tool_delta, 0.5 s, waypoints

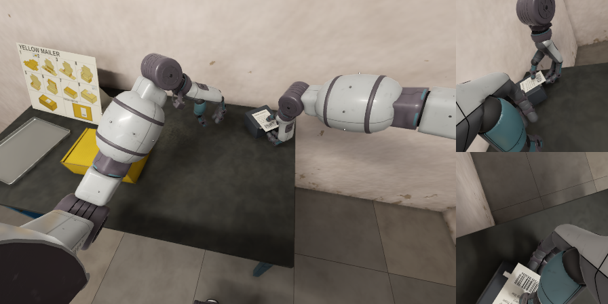R 186 662 606, -35 64 69, 29 77 -57, 42, tips 21 27 153, 29 89 154, 6 89 154. L -62 543 529, 0 100 0, -87 1 -50, 24, tips 21 -36 154, 29 -80 154, 6 -80 155. Base. Head 11 54. Camera 1518, 0 81 58, 100 0 0

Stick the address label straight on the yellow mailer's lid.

R500497498500500500492t500504500i500496500m500496500 L500500500t500500500i500500500m500500500 B500500500
